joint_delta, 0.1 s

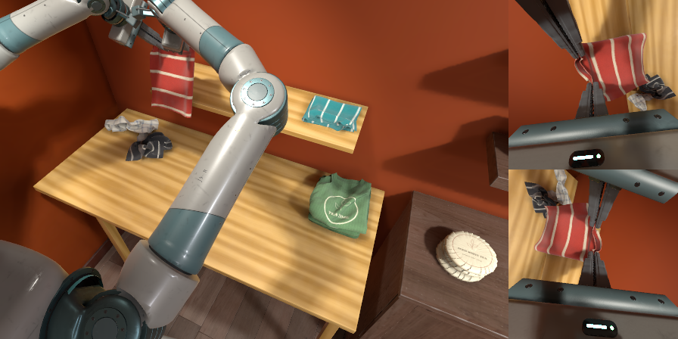R joints 116 23 -93 77 -97 67 -33, 825 -74 535, 68 21 -71, 73 -7 68, 3. L joints 110 16 -83 67 81 -72 -55, 841 12 519, 62 -26 -74, -70 24 -68, 3. Torso joints 739. Base. Camera -31 -462 983, 66 13 -74, 21 -98 2

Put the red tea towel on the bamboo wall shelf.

R482483490443469459459497 L483471496433472555465497 B500500500
